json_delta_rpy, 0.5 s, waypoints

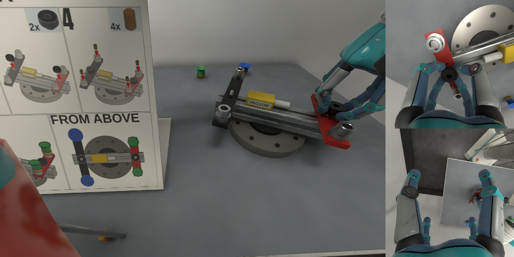R 491 -309 360, 0 0 -100, 0 100 0, 126, tips 0 -73 123, 72 0 123, 0 72 123, -72 0 123. L 466 -55 99, 1 0 -100, -59 80 -1, 27, tips 0 19 123, 20 0 123, 0 -21 123, -20 0 122. Base. Head 34 46. Camera 143 45 258, 58 39 -72, 56 -83 0

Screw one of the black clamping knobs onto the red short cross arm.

{"right": {"position": {"x": 0.2, "y": 0.0, "z": -0.1}, "ring": {"ring_x": 0.1, "ring_y": 0.0, "ring_z": 0.0}}, "left": {"position": {"x": 0.3, "y": -0.2, "z": -1.5}, "grip": 0.31, "thumb": {"thumb_x": 0.0, "thumb_y": 6.1, "thumb_z": 0.1}, "index": {"index_x": 6.2, "index_y": 0.0, "index_z": 0.1}, "middle": {"middle_x": 0.0, "middle_y": -5.6, "middle_z": 0.0}, "ring": {"ring_x": -5.9, "ring_y": 0.0, "ring_z": 0.6}}, "head": {"pan": -0.1, "tilt": 0.0}}
